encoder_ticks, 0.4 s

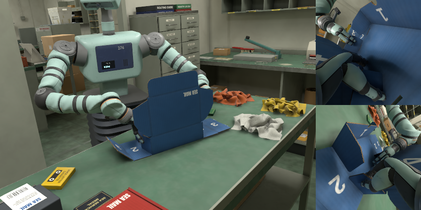R joints 55 36 -54 85 101 -63 -40, 509 -35 45, 25 9 -96, -12 99 6, 0, tips 12 32 104, 18 41 105, 2 43 104. L joints 41 38 -34 85 97 -77 -43, 523 144 22, 26 0 -97, 0 100 0, 81, tips 14 7 104, 18 -89 104, 3 -89 105. Torso joints 300. Base. Camera 1414 -355 510, -87 37 -32, 42 91 -7
2677,2456,1435,3012,3200,1334,1588,0,12,32,104,18,41,105,2,43,104,2514,2479,1661,3016,3153,1174,1564,81,14,7,104,18,-89,104,3,-89,105,300,0,0,2048

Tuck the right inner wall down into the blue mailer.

2676,2455,1434,3010,3199,1334,1586,0,17,61,88,15,19,92,4,34,100,2515,2478,1661,3015,3153,1174,1563,81,14,4,104,18,-89,104,3,-89,105,300,0,0,2048
